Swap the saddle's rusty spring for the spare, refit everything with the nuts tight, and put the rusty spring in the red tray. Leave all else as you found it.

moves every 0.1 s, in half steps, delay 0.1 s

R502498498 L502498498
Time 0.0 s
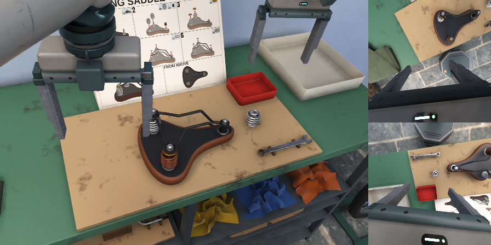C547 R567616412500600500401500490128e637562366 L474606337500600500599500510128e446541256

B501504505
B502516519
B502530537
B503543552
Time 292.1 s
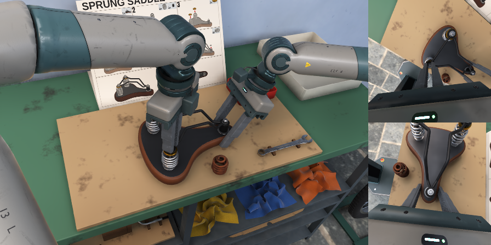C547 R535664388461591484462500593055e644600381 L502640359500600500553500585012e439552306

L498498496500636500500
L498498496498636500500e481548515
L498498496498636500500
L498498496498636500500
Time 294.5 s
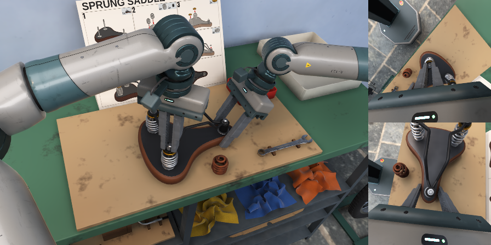C547 R535664388461590484463500593055e644600381 L502640359500600500405500531013e430587317

hold
R500498498502498500520 L502498498500502500510
L502498498500502500507
hold
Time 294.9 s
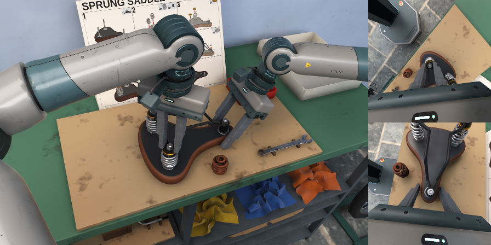C547 R535664388461591484463500593075e644600381 L503640359500600500405500532023e430587317

hold
L498500496
hold
hold
hold
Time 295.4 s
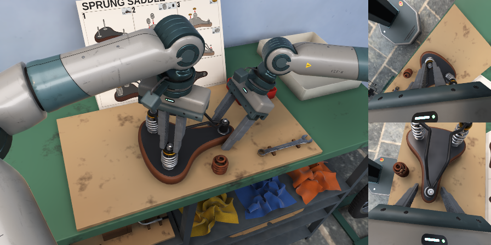C547 R535664388461591484462500593075e644600381 L503641359500600499405500532020e430587317

R504486498 L498486498502496498500
R512466503 L498468496502490498500e497478492
R526434508 L496458494506468494500
R539406515500502498500 L495466490509434489500
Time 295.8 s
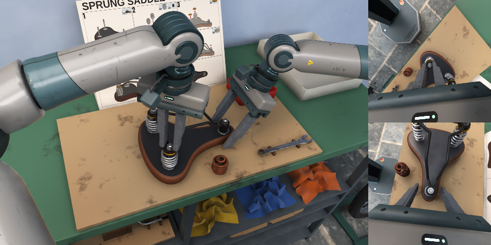C547 R537659389461591484462500593075e646598380 L502637359501600501403501526020e430584316

R551402513492522493500 L491482487511406483540
R558418508481554483500e527446480 L489492485512392477540e449498451
R558448500470586474461e525448480 L487496485510388473534e447500447
R555476491466604468500e517452483 L489498485506388468500e447504445
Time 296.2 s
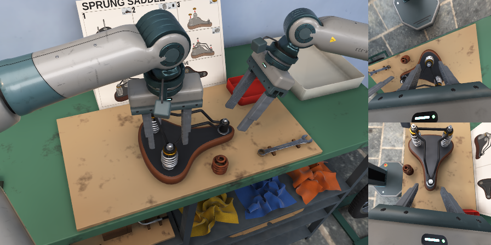C547 R545646391463592486480507598075e651592377 L501635357508599509403510476064e424583310

R551496487466612468500e513462485 L489498485504390466500e447508445
R549506487470614468500e511468487 L489500487500390464500e451512447
R547510487472616470500e511470487 L489500485497390460500e453514445
R545510485474618470500e507470488 L489500485495392458500
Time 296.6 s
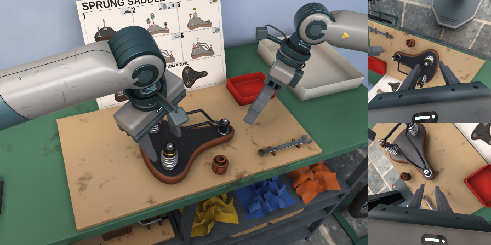C547 R554645389472595489547524585036e654584374 L499635355518596521443528423064e415584301

R545510487478618473500e505470488 L489500485493394453500
R545510487480620473500e507472488 L489498485489396451500
R545512487484620475500e509472487 L489498485487398447500
R545512485486622475500e505472488 L489498487486400445500
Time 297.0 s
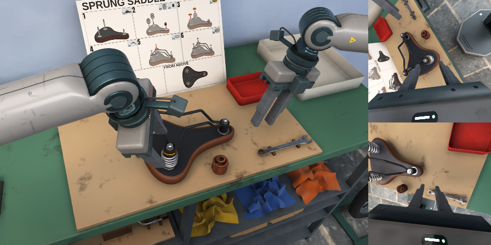C547 R562648387482598493596519521036e657578370 L497635353529590533517529406064e405587288

R545510485487622477500e505474488 L491500487483408447500
R545510485491622477500e503474488 L493500488483420451500
R547510487493620480500e503476488 L495500490486438461500
R547510487497620480500e503474488 L497498492490456471500
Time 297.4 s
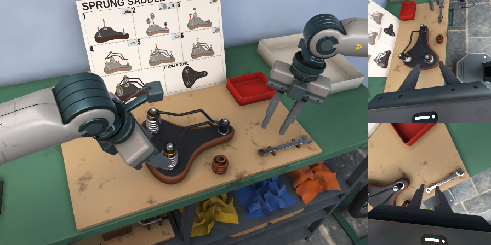C547 R570650385491600497586506450036e659574368 L495635351536584541566508425064e400591279

R543514489499612482500e503476490 L496498496493472482500
R537520488501598486500 L500498496497486490500
R527526492503572490500
R514530495502540494500 L500498498
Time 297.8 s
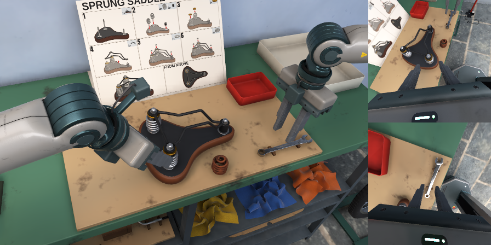C547 R576653383498600499548500412036e660571366 L495635351538582543575500434064e399592277

R506526496
hold
hold
R500500498500500500500
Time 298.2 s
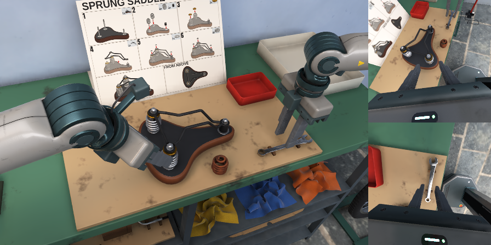C547 R577657383500600500537500407036e659572367 L495635351538582543575500434064e399593277

hold
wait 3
L508516507
R500500498 L517532515
R500512498 L524550526
